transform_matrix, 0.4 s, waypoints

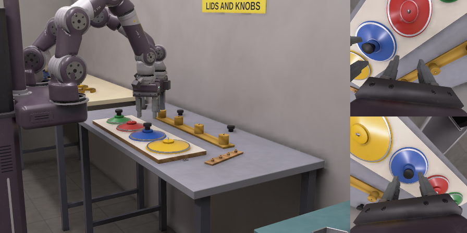R 373 -157 103, 1 0 -100, -73 68 0, 49. L 470 -82 102, -2 -3 -100, 76 65 -4, 49. Base. Camera -445 -1677 512, 51 83 -24, 85 -53 -1
right matrix: -0.678 -0.735 0.006 0.373 -0.735 0.678 0.000 -0.157 -0.004 -0.004 -1.000 0.103; gripper: 0.049
left matrix: -0.646 0.763 -0.023 0.470 0.763 0.645 -0.030 -0.082 -0.009 -0.037 -0.999 0.102; gripper: 0.049
base: 0.000 0.000 0.000

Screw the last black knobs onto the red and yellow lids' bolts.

right matrix: -0.678 -0.735 0.004 0.375 -0.735 0.678 0.001 -0.158 -0.003 -0.002 -1.000 0.101
left matrix: -0.646 0.763 -0.025 0.472 0.763 0.645 -0.030 -0.082 -0.006 -0.039 -0.999 0.100
base: 0.072 -0.020 0.002
